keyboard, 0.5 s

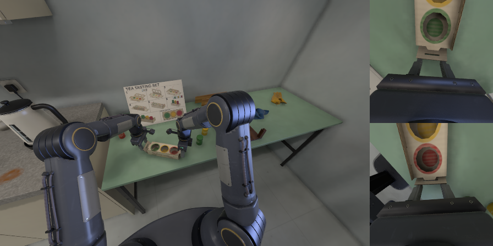R -7 636 420, -3 100 -6, 20 7 98, 46. L -258 636 470, 3 100 6, -20 7 -98, 46. Camera 671, 0 69 73, 100 0 0

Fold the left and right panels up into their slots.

R> a17 r3 w4 k2 x1 L> d16 r3 s4 i2
